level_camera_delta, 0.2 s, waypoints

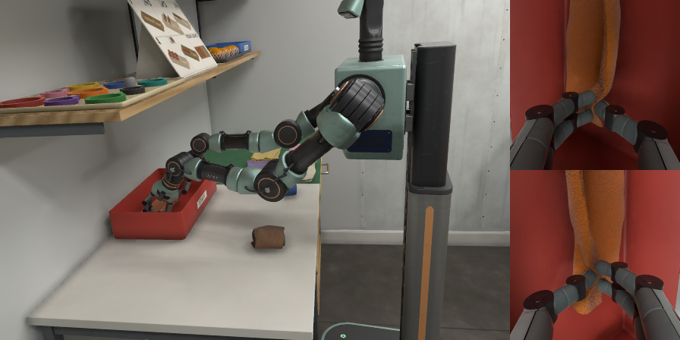R -363 571 1462, -60 80 0, -80 -59 12, 0, tips 0 -7 145, 12 8 147, -12 8 147. L -390 572 1285, -55 79 26, 79 59 -13, 0, tips 0 8 145, 12 -8 146, -12 -8 146. Base. Camera 630, -2 32 95, 100 7 0

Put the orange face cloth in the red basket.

R511513498499500492500t500525484i500478488m500477488 L511513498498500492500t500476485i500521489m500519490 B500500500
